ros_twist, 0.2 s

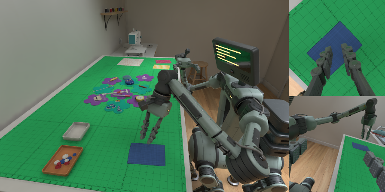R 349 -73 1053, -15 99 -7, 99 15 3, 116. L 530 401 960, 26 19 -94, 87 -48 14, 22. Camera 467 869 1406, 13 -86 -49, -99 -15 -1

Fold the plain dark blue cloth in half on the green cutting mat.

right_twist: {linear: {x: 0.000, y: 0.000, z: 0.000}, angular: {x: 0.00, y: 0.00, z: 0.00}}
right_gripper: {position: 0.116}
left_twist: {linear: {x: 0.114, y: -0.005, z: -0.063}, angular: {x: 0.03, y: 0.21, z: 0.72}}
left_gripper: {position: 0.022}
